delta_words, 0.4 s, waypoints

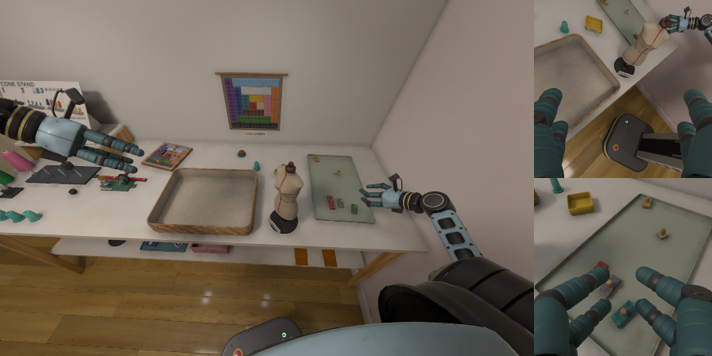R 402 562 445, -41 59 69, 86 0 51, 24, tips 19 -20 131, 19 20 131, -19 20 131, -19 -20 131. L -310 263 314, 69 68 24, 63 -41 -66, 112, tips 19 66 131, 19 -66 131, -19 -66 131, -19 66 131. Base. Camera 698, 0 73 68, 100 0 0

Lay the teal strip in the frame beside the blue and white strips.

R left 9 down 74 away 12 tipaway 1 ccw 5 open 1i500500500m500500500r500500500 L right 0 tipaway 0 B500500500
